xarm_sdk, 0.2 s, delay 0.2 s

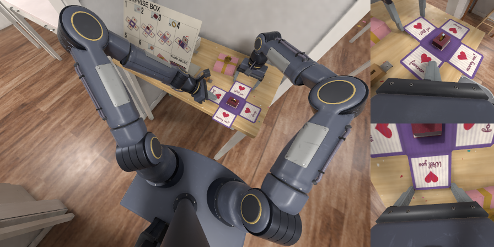R 608 -43 21, 0 0 -100, 13 99 0, 96. L 458 71 17, 35 -68 -64, -89 -46 0, 0. Base. Camera 28 26 592, 38 18 -91, 42 -91 0
right.set_servo_cartesian([608.3, -43.2, 20.6, -179.9, 0.1, 172.4])
right.set_gripper_position(744)
left.set_servo_cartesian([458.1, 70.7, 16.6, 179.8, -50.3, -62.4])
left.set_gripper_position(0)
base.move(0.0, 0.0, 0.0)

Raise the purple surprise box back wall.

right.set_servo_cartesian([604.1, -42.2, 36.7, -180.0, 0.0, 172.4])
right.set_gripper_position(727)
left.set_servo_cartesian([457.8, 71.0, 15.1, 179.7, -50.1, -62.3])
left.set_gripper_position(3)
